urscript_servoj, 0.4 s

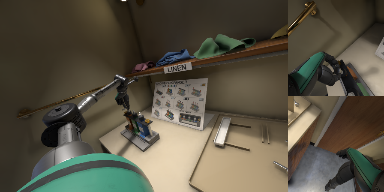R joints 37 54 -10 144 47 -101 46, 448 -217 94, 0 0 -100, 100 1 0, 96, tips 15 -12 123, 21 106 124, 4 106 125, -13 107 122, -28 104 102. L joints 68 112 -48 72 68 -83 66, 290 807 195, 0 0 -100, 17 -99 1, 17, tips 15 -31 124, 24 -62 125, 7 -62 124, -10 -43 56, -22 -42 51. Torso joints 123. Base. Head 67 9. Camera 176 86 439, 32 91 -27, 88 -39 -27
servoj([0.6420, 0.9450, -0.1702, 2.5086, 0.8176, -1.7675, 0.8079]) # right
rq_move(0) # right
set_thumb([0.015, -0.012, 0.123]) # right
set_index([0.021, 0.106, 0.124]) # right
set_middle([0.004, 0.106, 0.125]) # right
set_ring([-0.013, 0.107, 0.122]) # right
set_little([-0.028, 0.104, 0.102]) # right
servoj([1.1883, 1.9496, -0.8344, 1.2626, 1.1874, -1.4552, 1.1474]) # left
rq_move(211) # left
set_thumb([0.015, -0.031, 0.124]) # left
set_index([0.024, -0.062, 0.125]) # left
set_middle([0.007, -0.062, 0.124]) # left
set_ring([-0.010, -0.043, 0.056]) # left
set_little([-0.022, -0.042, 0.051]) # left
set_torso([0.123])
set_base([0.000, 0.000, 0.0000])
set_head([1.1688, 0.1656])

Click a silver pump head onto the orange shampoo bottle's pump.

servoj([0.6405, 0.9452, -0.1699, 2.5077, 0.8173, -1.7661, 0.8072]) # right
servoj([1.1702, 1.9326, -0.8104, 1.2473, 1.1690, -1.4853, 1.1817]) # left
rq_move(250) # left
set_thumb([0.020, -0.063, 0.110]) # left
set_index([0.021, -0.047, 0.119]) # left
set_middle([0.006, -0.048, 0.118]) # left
set_ring([-0.010, -0.042, 0.056]) # left
set_little([-0.021, -0.042, 0.051]) # left
set_base([0.000, 0.000, -0.0001])
set_head([1.1678, 0.1663])
